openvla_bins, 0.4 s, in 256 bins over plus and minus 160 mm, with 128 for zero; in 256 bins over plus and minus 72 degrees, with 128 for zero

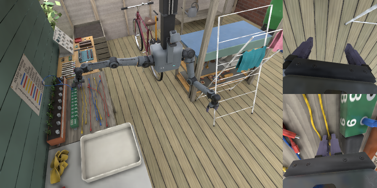R -660 -80 1727, -17 68 71, -92 16 -37, 11. L 802 182 1827, 9 67 73, 98 -21 8, 94. Base. Camera 1976, -9 -67 -74

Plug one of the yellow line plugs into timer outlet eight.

130 118 116 126 129 131 0 128 128 128 128 128 128 255 128 128 128
